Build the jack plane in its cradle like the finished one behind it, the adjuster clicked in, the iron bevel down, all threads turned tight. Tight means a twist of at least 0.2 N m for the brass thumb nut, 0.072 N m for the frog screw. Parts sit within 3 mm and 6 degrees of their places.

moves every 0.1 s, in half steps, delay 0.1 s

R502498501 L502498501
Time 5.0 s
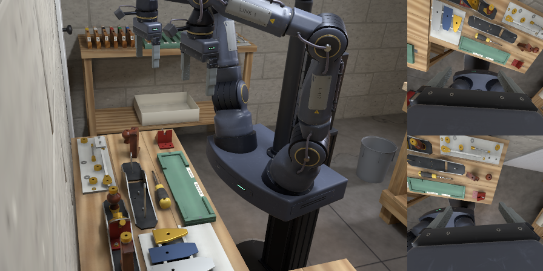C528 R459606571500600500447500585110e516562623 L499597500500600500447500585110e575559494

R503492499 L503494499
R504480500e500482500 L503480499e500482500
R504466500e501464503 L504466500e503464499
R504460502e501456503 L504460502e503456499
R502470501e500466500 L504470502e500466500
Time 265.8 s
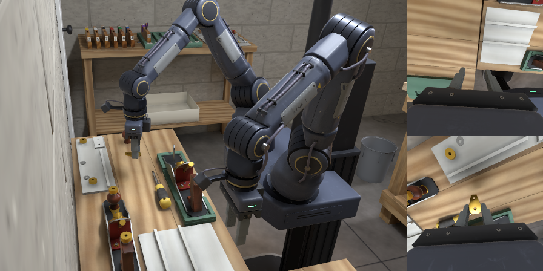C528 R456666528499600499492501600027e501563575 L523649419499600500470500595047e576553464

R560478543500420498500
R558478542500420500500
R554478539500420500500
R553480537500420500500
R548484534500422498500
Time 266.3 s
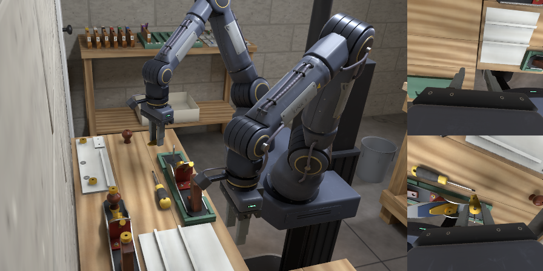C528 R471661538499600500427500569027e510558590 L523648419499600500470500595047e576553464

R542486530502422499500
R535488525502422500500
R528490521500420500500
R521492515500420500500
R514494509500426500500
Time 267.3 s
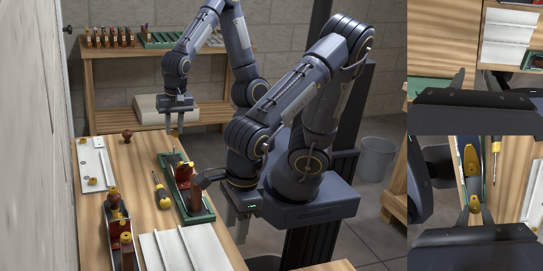C528 R483657547500600500405500469027e519556602 L523648419499600500470500595047e576553464

R504542501
R503548503
R501540502
R501532502
R502524500
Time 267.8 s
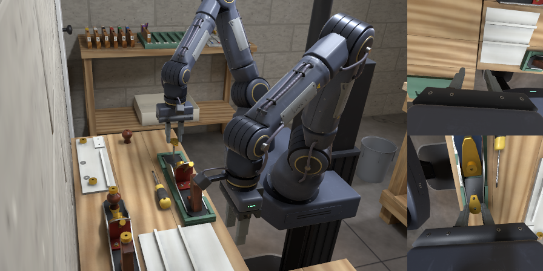C528 R483665547500600500405500469027e514557599 L523648419499600500470500595047e576553464

R502514500
hold
hold
hold
R501522502
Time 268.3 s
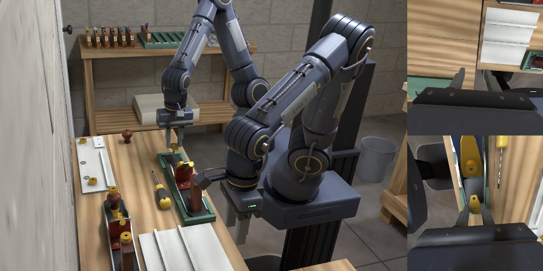C528 R483669547500600500405500470027e512558598 L523648419499600500470500595047e576553464

R501548502
R502560500
R502556500
R502542500
R501528502
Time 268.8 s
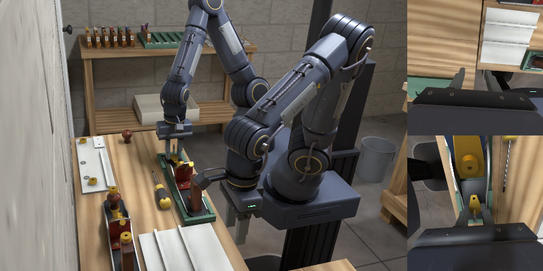C528 R483681547500600501405500470027e504561592 L523649419499600500470500595047e576553464

R501512502
hold
hold
R502502500500500500510
R502502500500500500508
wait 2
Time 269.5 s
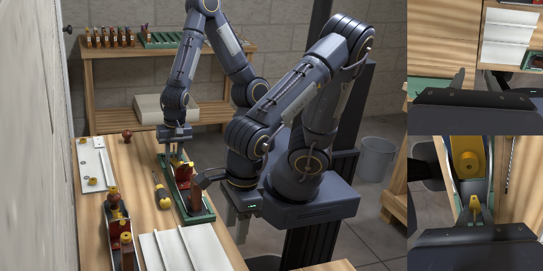C528 R483684547500600500405500470027e502562590 L523649420499600500470500595047e576553464

hold
hold
R501490502
R501466502
R501440502
R502424500
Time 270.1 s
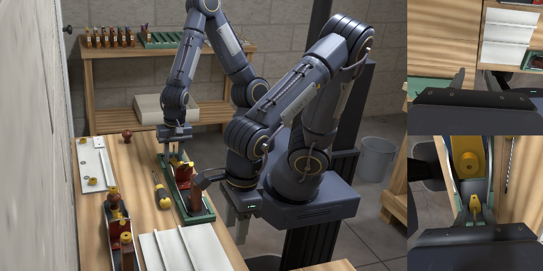C528 R483682547500600501405500470034e503562592 L523649419500600500470500595047e576553464

R497426505
R487426511
R468436530500500498505
R444448548
R428468563500500500509
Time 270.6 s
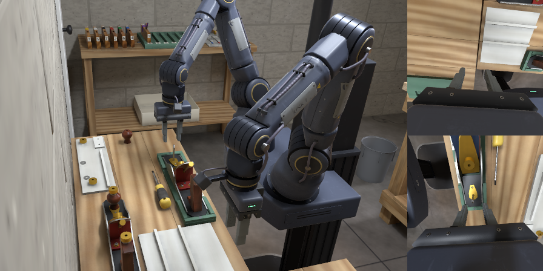C528 R480663549500600500405500469035e515557601 L523649419499600500470500595047e576553464

R420480570
R420492570500500500507
R420500570
R416508571500500500504
R420516570
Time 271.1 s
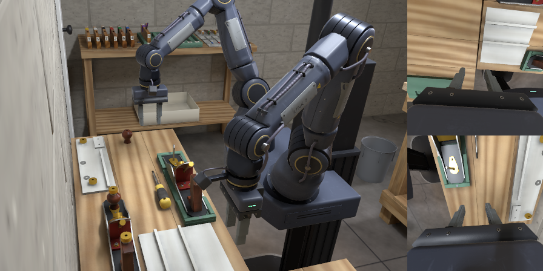C528 R459658566501600500405501469048e513559606 L523648419499600500470500595047e576553464

R423528568
R430540562
R444548548
R467550529
R484538515
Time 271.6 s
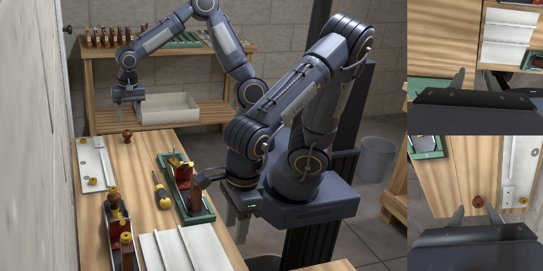C528 R440667582501600500405501469052e501566607 L523648420499600500470500595047e576553464

R497518503
R502504500500502502500
hold
hold
R502518499
